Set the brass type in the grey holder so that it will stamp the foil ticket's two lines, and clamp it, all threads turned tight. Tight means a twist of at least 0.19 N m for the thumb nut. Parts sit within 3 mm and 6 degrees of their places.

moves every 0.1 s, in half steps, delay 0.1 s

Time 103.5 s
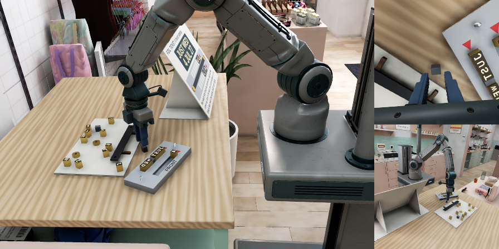C529 R454650486500600500554500416026e506527453

R500522500
R499518502
R499514502
R500510500
hold
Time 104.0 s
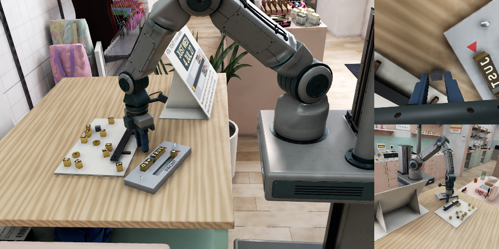C529 R454655486500600500554500416026e503530454

hold
R502498501500502500484
R500500500
R500502500500500500500
hold
hold
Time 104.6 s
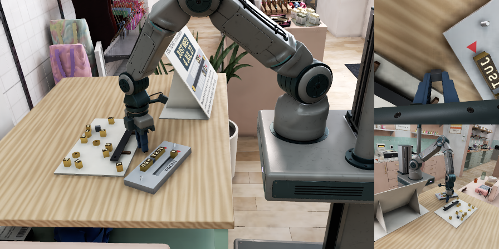C529 R454655486500600500554500416017e503530454

hold
R500488500
R500472500
R504454495500498500500
R511444490500492500500
R525446479500482500500
